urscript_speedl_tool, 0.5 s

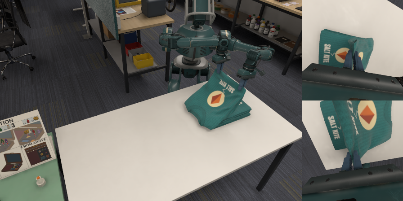R 453 834 1246, 5 99 -10, -90 1 -43, 8. L 542 836 1062, -16 96 -23, -88 -25 -41, 7. Base. Camera 1084, 0 66 75, 100 1 0

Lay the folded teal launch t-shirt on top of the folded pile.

speedl(in_tool([-0.005, -0.054, 0.043, 0.03, 0.06, 0.00]), a=5) # right
rq_move(245) # right
speedl(in_tool([-0.002, -0.063, 0.027, 0.03, 0.02, 0.01]), a=5) # left
rq_move(245) # left
set_base([0.000, 0.000, 0.000])
